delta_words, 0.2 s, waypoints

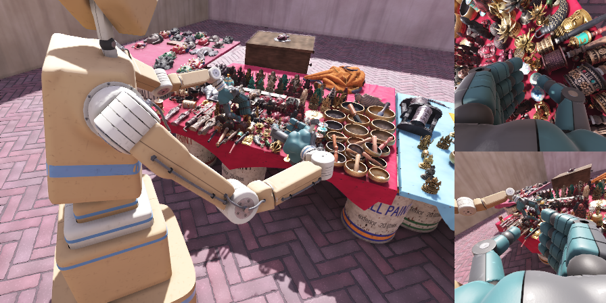R 247 557 957, -31 7 95, 91 33 27, 42, tips 0 -36 180, 43 32 183, 14 32 183, -14 32 183, -43 32 183. L 107 715 1395, 63 76 -17, -67 42 -61, 29, tips 0 29 180, 43 -26 183, 14 -26 183, -14 -26 183, -43 -26 183. Camera 1207, 2 57 82, 100 -4 0

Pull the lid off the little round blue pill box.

R near 1 close 1t500500500i500500500m500500500r500500500l500500500 L left 7 up 5 away 3 tipaway 1 ccw 1 tipleft 2 open 1t500500500i500500501m500500501r500500501l500499500
